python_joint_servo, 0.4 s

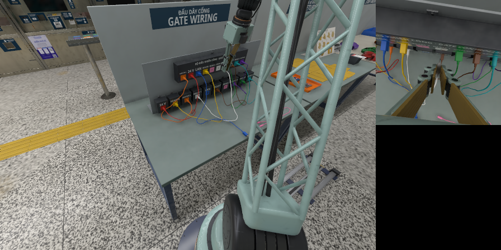R joints 37 28 90 9 54 -44, 719 -470 261, 19 1 -98, 3 -100 -1, 10. Torso joints 18. Base. Head -29 44. Camera 52 170 630, 62 -35 -70, -48 -88 0
arm.servo_j([0.650, 0.496, 1.566, 0.154, 0.943, -0.762])
arm.gripper.move(0.010)
torso.move(0.018)
base.move(0.000, 0.000, 0.000)
head.move(-0.505, 0.776)

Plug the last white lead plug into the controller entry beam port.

arm.servo_j([0.640, 0.506, 1.568, 0.164, 0.906, -0.759])
arm.gripper.move(0.000)
